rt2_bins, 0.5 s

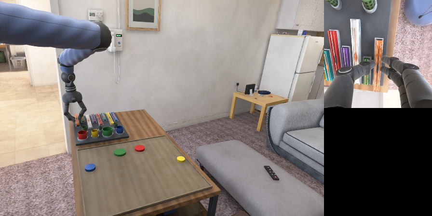R 780 135 56, 7 -4 -100, -80 59 -8, 14, tips 0 -19 176, 15 17 178, -15 17 178. Base. Camera -41 -923 616, 82 45 -35, 49 -87 5

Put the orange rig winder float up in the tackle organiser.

0 129 126 122 128 128 128 255 128 128 128 128 128 128 128 128 128 128 128 128
